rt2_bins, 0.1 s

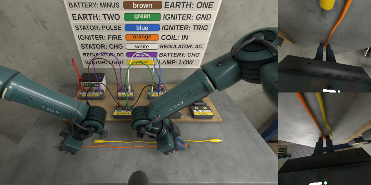R 358 -155 16, 0 -71 -71, 100 0 0, 11. L 358 275 16, 0 70 -71, -100 0 0, 11. Base. Head 0 40. Camera 114 0 469, 76 0 -64, 0 -100 0

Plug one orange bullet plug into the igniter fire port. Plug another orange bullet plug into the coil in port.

0 128 128 127 128 128 128 255 128 128 128 128 128 128 255 128 128 128 128 128
